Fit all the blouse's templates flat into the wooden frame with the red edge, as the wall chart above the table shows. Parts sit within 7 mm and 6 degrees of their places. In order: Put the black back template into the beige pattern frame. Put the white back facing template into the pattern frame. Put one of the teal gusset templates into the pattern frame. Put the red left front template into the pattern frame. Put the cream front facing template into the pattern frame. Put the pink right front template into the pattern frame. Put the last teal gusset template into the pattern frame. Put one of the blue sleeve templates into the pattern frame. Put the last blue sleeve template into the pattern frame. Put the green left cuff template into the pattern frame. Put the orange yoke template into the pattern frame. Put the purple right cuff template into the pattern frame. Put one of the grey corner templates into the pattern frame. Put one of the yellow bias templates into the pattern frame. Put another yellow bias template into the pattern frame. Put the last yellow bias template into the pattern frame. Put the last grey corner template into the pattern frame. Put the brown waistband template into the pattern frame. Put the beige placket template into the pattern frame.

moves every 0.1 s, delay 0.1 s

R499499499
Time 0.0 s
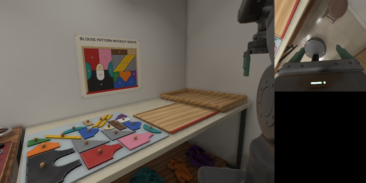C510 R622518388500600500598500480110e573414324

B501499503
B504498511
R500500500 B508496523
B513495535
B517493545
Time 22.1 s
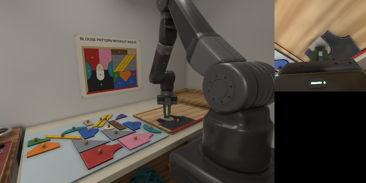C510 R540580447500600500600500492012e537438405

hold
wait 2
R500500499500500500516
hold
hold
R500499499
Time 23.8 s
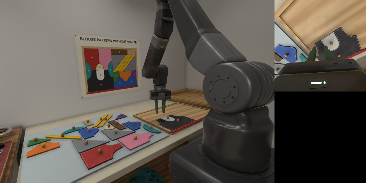C510 R523571443500600500598500520028e529433395

R435499484500468500500
R433500484500468501500
R433500485500468501500
R433499485500468501500
R433499485500467501500
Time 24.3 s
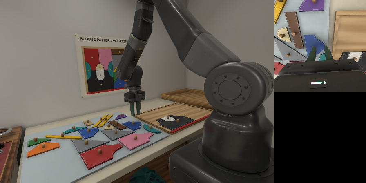C510 R487570436500600501569499572028e511437387

R433500485500467500500
R433500485500468500500
R434499485499468501500
R434499485499468501500
R434499485500468501500
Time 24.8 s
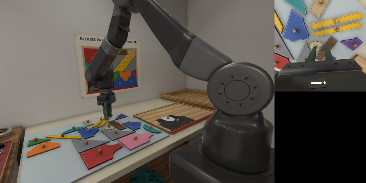C510 R450570429500600500515500599028e493446380

R435500485500469501500
R438499486500470501500
R446501488500474500500
R457505491500479501500
R470508494500485501500
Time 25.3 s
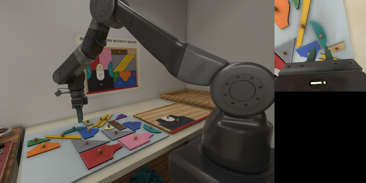C510 R419572423500600500464500593028e478460376

R482508496500490501500
R491505497500495501500
R497502499
hold
hold
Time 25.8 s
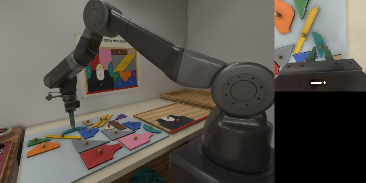C510 R413575422500600500456500590028e475464375

hold
hold
hold
R502498501
R503498501
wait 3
R502507499
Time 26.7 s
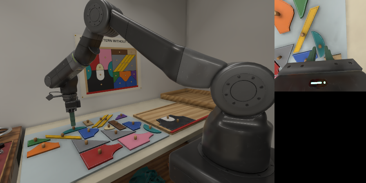C510 R414574423500600500456500590028e475464376

R503514499
R502514499
R501509500
R501504500
hold
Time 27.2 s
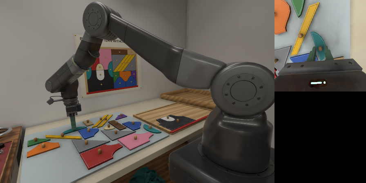C510 R414580422500600500456500590028e474467376

hold
R501499500500500500472
hold
hold
hold
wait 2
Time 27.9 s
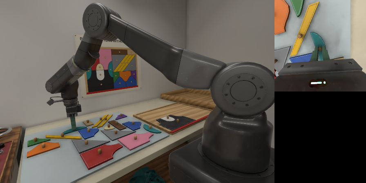C510 R414580422500600500456500590012e473467376

R501497500
R501487500
R503477500
R511475502500504500500
R521480505500509500500
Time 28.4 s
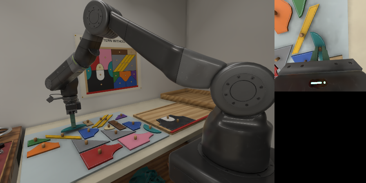C510 R414574422500600500456500590012e476462376

R532486508500514500500
R542490510500518499500
R552494513500522499500
R558497515500526500500
R561499516500528500500
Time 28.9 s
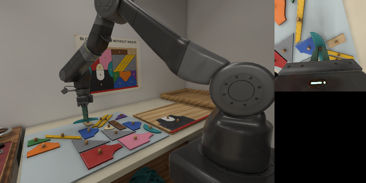C510 R436569427500600500488500599012e489449379

R562499516500527500500
R562499516500527500500
R562499516500527499500
R562499515500527499500
R562499515500528499500
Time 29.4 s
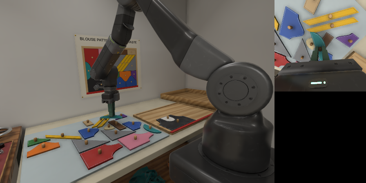C510 R469569435500600500538500592012e505439385

R562499516500528500500
R561499516500527500500
R558499515500526499500
R554500513500524499500
R545505511501520499500
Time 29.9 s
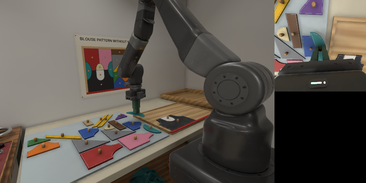C510 R501569443500600500579500562012e520435392

R536509509501516500500
R524511506500510500500
R514510503500506500500
R506507501
hold
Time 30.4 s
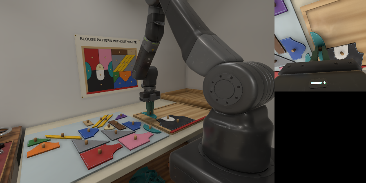C510 R516574446500600500590500543012e525437398

R500499499
hold
hold
hold
R499500499
hold
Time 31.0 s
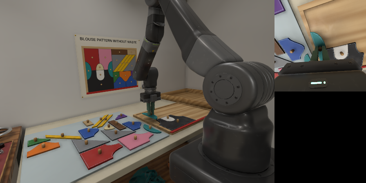C510 R516574446500600500590500543012e525437398

hold
R500499499
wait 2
R500505499
R501511500
R501513500
R501511498
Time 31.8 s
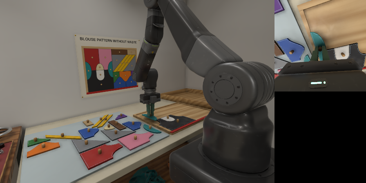C510 R516577446500600500590500543012e523439400

R503506494
R506502489
R508500487
R507499489
R505500493
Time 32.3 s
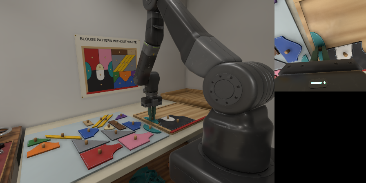C510 R518580442500600500590500543012e524439399

R503500496
hold
hold
hold
R500500499500500500516
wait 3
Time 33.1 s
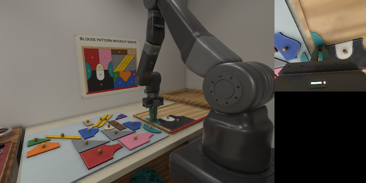C510 R519580441500600500590500543012e524439399

hold
hold
R500493499
R500483499
R498479495
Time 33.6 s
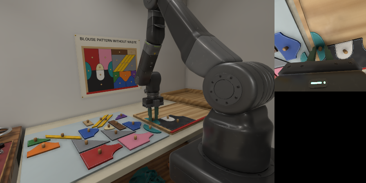C510 R519578441500600500590500543028e525436397

R492482488500497500500
R484487478500494500500
R477491469500492500500
R471495461500489500500
R466498454500487500500
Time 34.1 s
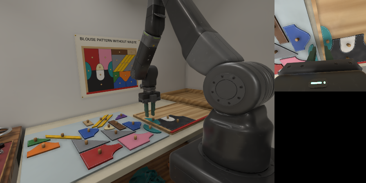C510 R509571428500600500584500554028e521431386

R463499449500486500500
R462499448500486500500
R462499448500486501500
R463499448499485501500
R463499448499485501500
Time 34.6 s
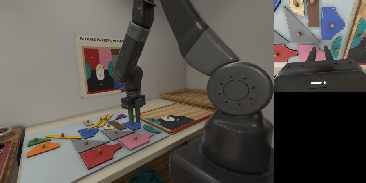C510 R490571404500600501569499572028e509428368

R462500448499486500500
R463500450499486500500
R465500452500487501500
R469501458500488501500
R474505466499490500500
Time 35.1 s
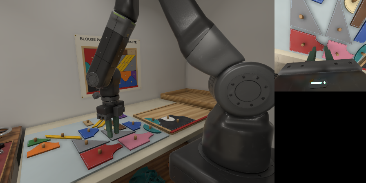C510 R469571378500600501549499587028e500429350

R482508476499493500500
R489508485499496501500
R495506492499498501500
hold
hold
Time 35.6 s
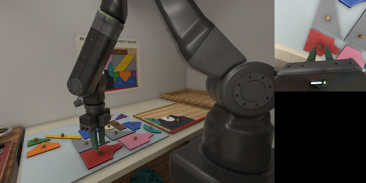C510 R461574368500600500540500592028e495432346

hold
hold
hold
R501499501
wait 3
R502507500
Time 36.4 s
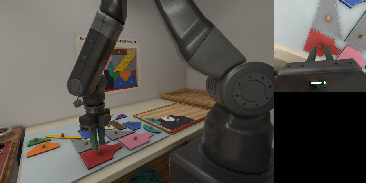C510 R461574368500600500540500592028e495432346

R503514501
R502515501
R502510500
R501504500
hold
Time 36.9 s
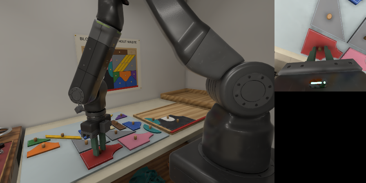C510 R462580369500600500540500592028e490436347

R501500500
hold
hold
hold
R501499500500500500472
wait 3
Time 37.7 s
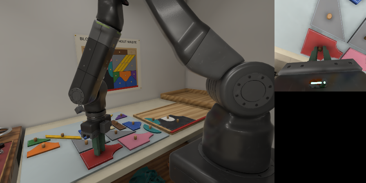C510 R462580369500600500540500592012e490436347

hold
hold
R501493500
R501482500
R504476505500502500500
R508478513500506500500
